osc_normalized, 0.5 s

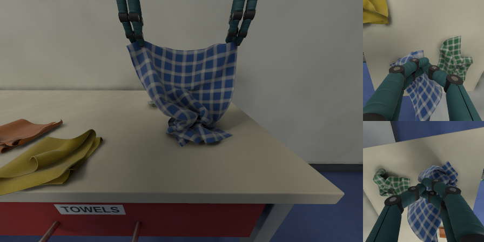R 556 -131 1034, 14 1 -99, -99 8 -14, 0, tips 0 -5 146, 12 6 148, -12 -3 145. L 561 113 1032, 14 1 -99, 99 2 14, 0, tips 0 6 146, 12 2 145, -12 -6 148. Base. Head 0 26. Camera 192 0 977, 90 0 -44, 0 -100 0

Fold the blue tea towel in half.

[-0.001, -0.022, 0.056, -0.017, -0.023, 0.100, 1.00, 0.000, 0.000, 0.000, 0.000, 0.000, 0.000, 0.000, 0.000, 0.000, -0.013, 0.006, 0.060, -0.003, -0.012, -0.038, 1.00, 0.000, 0.000, 0.000, 0.000, 0.000, 0.000, 0.000, 0.000, 0.000, 0.000, 0.000, 0.000, 0.000, 0.000]
